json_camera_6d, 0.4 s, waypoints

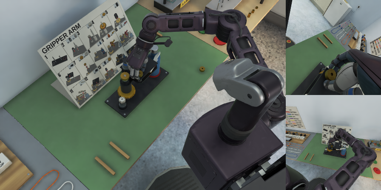R -12 -85 1048, 1 50 87, -57 72 -41, 27, tips 13 19 105, 20 59 106, 5 59 106, -9 34 55, -18 33 50. Base. Camera 1022, 0 -53 -85
{"arm": {"position": [-0.012, -0.085, 1.048], "rotation": [0.823, 0.488, -0.291, -0.568, 0.715, -0.407], "gripper": 0.027, "thumb": [0.013, 0.019, 0.105], "index": [0.020, 0.059, 0.106], "middle": [0.005, 0.059, 0.106], "ring": [-0.009, 0.034, 0.055], "little": [-0.018, 0.033, 0.050]}, "base": [0.000, 0.000, 0.000]}

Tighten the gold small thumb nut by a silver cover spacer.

{"arm": {"position": [-0.012, -0.085, 1.048], "rotation": [0.823, 0.484, -0.299, -0.569, 0.700, -0.432], "gripper": 0.027, "thumb": [0.013, 0.020, 0.105], "index": [0.020, 0.060, 0.106], "middle": [0.005, 0.059, 0.106], "ring": [-0.009, 0.034, 0.055], "little": [-0.017, 0.032, 0.049]}, "base": [0.000, 0.000, 0.000]}
